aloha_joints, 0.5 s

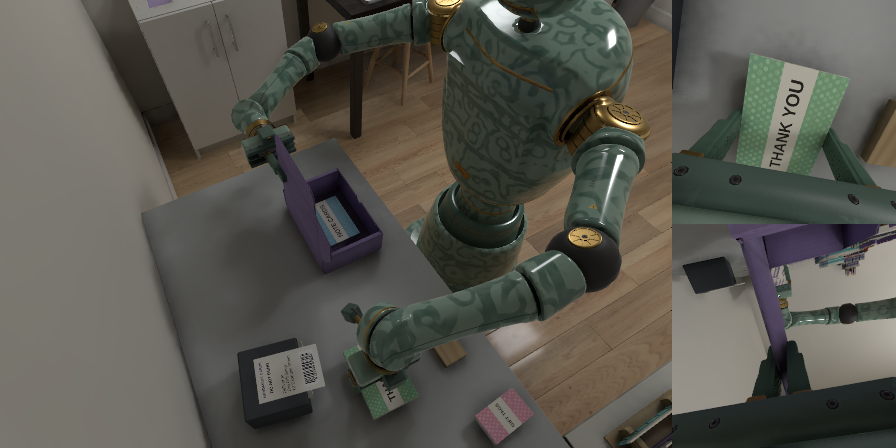R joints 90 33 -89 63 -21 71 59, 624 -58 160, -1 100 0, -100 -1 -1, 8. L joints 111 38 -115 56 -101 94 -105, 639 365 37, 0 -1 -100, -100 4 0, 88. Torso joints 240. Base. Camera 780 513 799, -24 -52 -82, -89 46 -3
[1.939, 0.663, -1.999, 0.983, -1.763, 1.632, -1.841, 0.80, 1.574, 0.575, -1.548, 1.104, -0.369, 1.242, 1.033, 0.07, 0.240, 0.000, 0.000, 0.000]

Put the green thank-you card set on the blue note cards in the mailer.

[2.065, 0.706, -1.997, 1.230, -1.801, 1.701, -1.674, 0.76, 1.574, 0.575, -1.549, 1.106, -0.369, 1.240, 1.034, 0.00, 0.240, 0.000, 0.000, 0.000]
